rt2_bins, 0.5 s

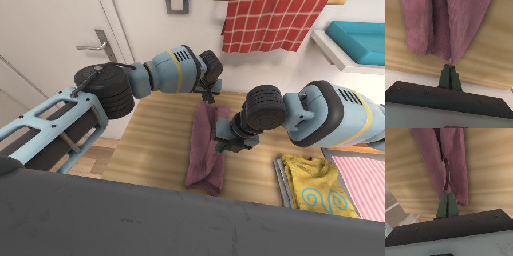R 385 -51 126, 0 28 -96, 0 -96 -28, 2. L 666 16 82, 31 1 -95, -1 100 1, 3. Base. Head 8 55. Camera 171 10 533, 57 8 -82, 14 -99 0

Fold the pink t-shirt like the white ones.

0 128 181 146 110 128 128 255 128 165 126 114 135 125 242 128 128 128 128 128
